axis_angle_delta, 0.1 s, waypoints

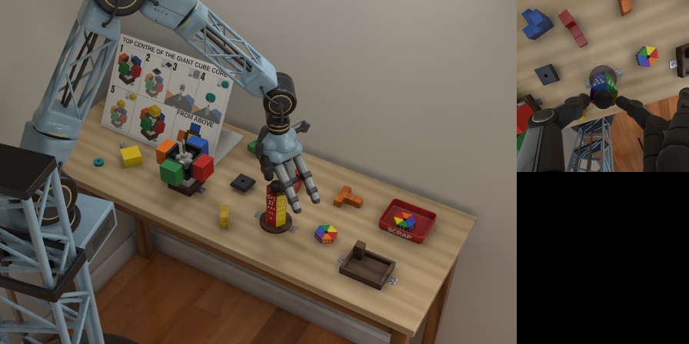R 436 -454 152, 0 0 -100, -58 -82 0, 44, tips 0 -34 176, 30 124 157, 0 33 178, -30 124 157. Camera -988 -895 1475, 71 25 -66, 33 -94 0

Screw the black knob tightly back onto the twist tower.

position: 0.0 0.1 0.0; rotation: 0.01 -0.02 1.00 26.0; gripper: 4.4; thumb: 0.0 0.0 0.0; index: 0.0 0.0 0.0; middle: 0.0 -0.1 0.0; ring: 0.0 0.0 0.0
